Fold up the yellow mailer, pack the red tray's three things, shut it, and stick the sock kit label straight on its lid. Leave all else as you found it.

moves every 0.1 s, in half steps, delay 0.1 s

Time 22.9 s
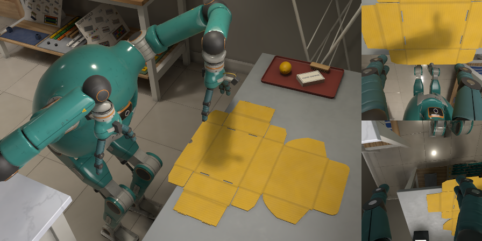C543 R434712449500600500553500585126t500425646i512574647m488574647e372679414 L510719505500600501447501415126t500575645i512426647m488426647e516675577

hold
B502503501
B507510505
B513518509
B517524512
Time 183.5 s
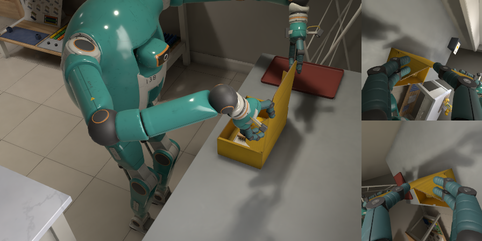C543 R544704460552576539433565464043t500469645i512529647m488529647e438672431 L581702525491576435498435424043t500530645i512471647m488470647e544676623

R537476511533538527500t500517495i500486496m500487496 L513472466511462545500t500490497i500509498m500508498
R535476530530532527500t500505499i500496499m500496499 L493472454510466544500t500497499i500503499m500503499
R526478544526522522500t500497501i500503501m500503501 L475478454508474535500t500502501i500499501m500500501
R517482548520516518500t500492503 L464482460506484526500
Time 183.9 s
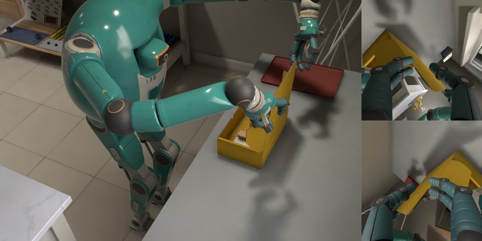C543 R551698464547576545415553499025t500479643i512521645m488521645e448668436 L582696517483576438538447424031t500524644i512476646m488476645e546670610

R514486551517512514500i500504501 L461484462503488523500m500498501
R514486548516508513500 L462486464504490520500i500499500
R510490541511504507500 L467490470501496514500
R512494537i500491500m500498500 Li500508499
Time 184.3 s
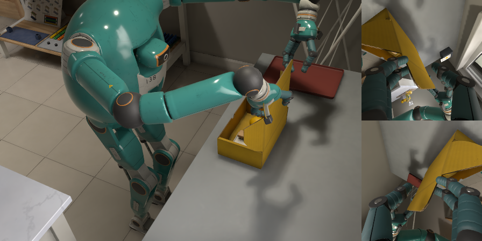C543 R552696470541577549410541511045t500472645i512537646m488531647e454666440 L577693513477577441553458426045t500528645i512464647m488468647e545668604

Ri500486500m500495500 Li500513500m500507499
R513498531509500495500i500482500m500493500 Li500517499m500509498
Ri500479500m500492499 Li500520499m500511498
Ri500476499m500491499 Li500523498m500512498
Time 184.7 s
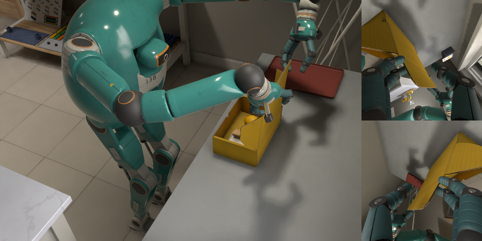C543 R552695471540578549409540510046t500472646i512540647m488532647e455665440 L576693513476578442552460425048t500528645i512460647m488466647e545667603

Ri500475498m500491498 L481496471i500525498m500513498
Ri500474497m500491498 Li500526497m500513498
Ri500473496m500492498 Li500527497m500513498
Ri500472496 Li500528496
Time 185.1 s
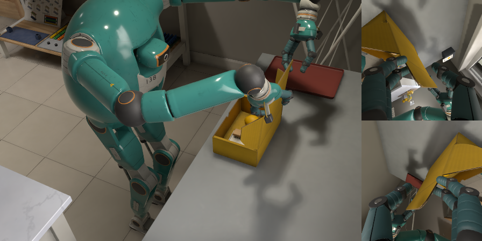C543 R552696470539578549409540510042t500472646i512536647m488528647e455665440 L576693513476578442552460424043t500528645i512465647m488471647e545667603

Ri500471495m500493499 Li500528496m500510497
Ri500470495 Li500527495
Ri500469494
Ri500469493 Li500524495m500504499
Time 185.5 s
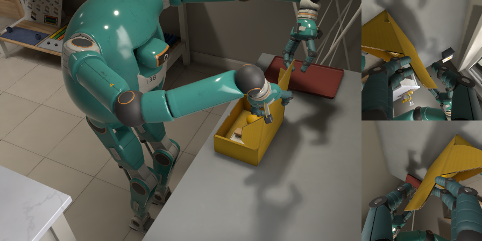C543 R552696470539578548409540510040t500472646i512533647m488525647e455665440 L577693513477578442552460425036t500528645i512472646m488478645e545667603

Ri500469493m500497499 Lm500501500
Ri500469492 Lm500499500
Ri500468492m500499499 Lm500498501
Li500520497m500497501
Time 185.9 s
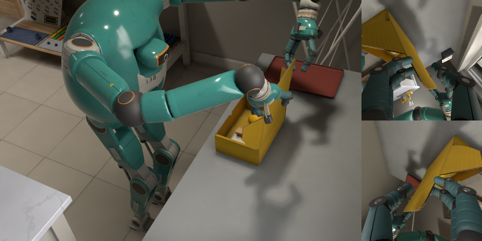C543 R552696470539578548409540510038t500472646i512531647m488524646e455665440 L577693513477578442553460425034t500528645i512475645m488479645e545667603

Ri500468491m500500499 Li500519497m500495501
Ri500467491m500501500 Li500518498m500495501
R513492531 L477498472
R507492521i500467490m500501501 L483498483i500517498
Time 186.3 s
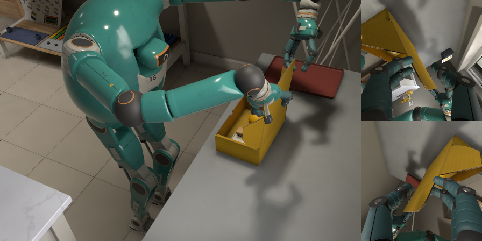C543 R551696470539578548409539510038t500472646i512530647m488524646e455665440 L577693513477578442553460425036t500528645i512476646m488474646e545667603

R500492513i500468490m500502501 L486498493i500516498
R495494509 L490498500i500513498
R489496509504502492500i500486496 L489498506492502499500i500509499
R485498507500504490500i500497500m500501500 L489498509491504495500i500504499
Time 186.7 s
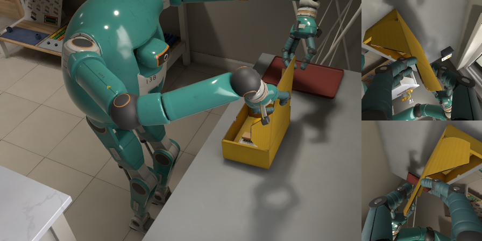C543 R550695469541576550410541512025t500472646i512503639m488526647e452666439 L576693515476576440553459426032t500528645i512485645m488474646e546667606

R481498508498502491500i500505503 L489498509i500501500
R478498511i500510504 L491498508496500498500i500497500
R484502508i500519506 L494498505i500490501
Ri500520505 Li500488501
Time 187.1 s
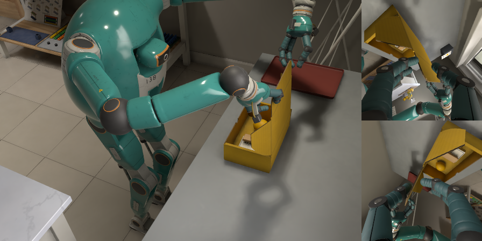C543 R546694471545575548412545513028t500472646i512508642m488527647e446666435 L574692517477575438551455427032t500528645i512485645m488473646e546669611

R498500501i500516503 Li500490501
hold
hold
hold
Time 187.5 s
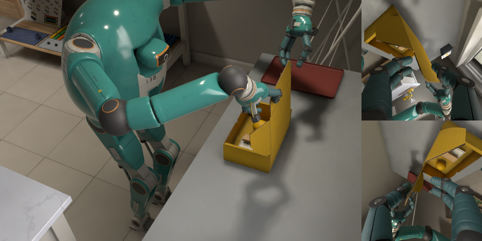C543 R545694471546575549412546513038t500472646i512526646m488527647e446666435 L574692517477575438551454427037t500528645i512474646m488473646e546669612

hold
hold
hold
hold
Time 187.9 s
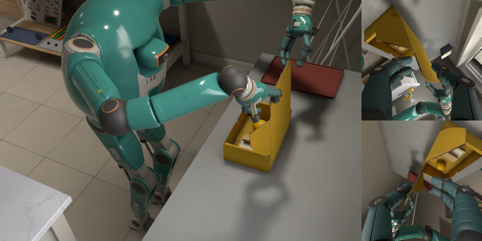C543 R545694471545575549412546513038t500472646i512527646m488527647e446666435 L574692517477575437551454427037t500528645i512474646m488473646e546669612

hold
hold
hold
hold
R503502500498498494500t500501499 L493504504498498494500
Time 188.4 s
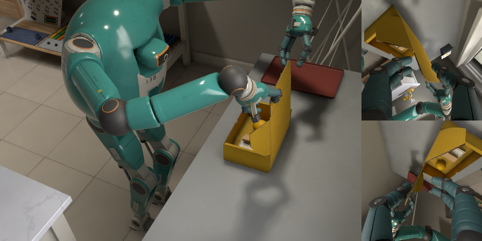C543 R545694471545575549412546513038t500472646i512527646m488527647e446666435 L574692517477575438551454427037t500528645i512474646m488473646e546669612

R507502499494494489500 L485506504494494489500
R507502502491492486500 L482506500493492488500
R508502509493492485500 L480502491491494486500
R507502512494494487500 L481502480491494486500
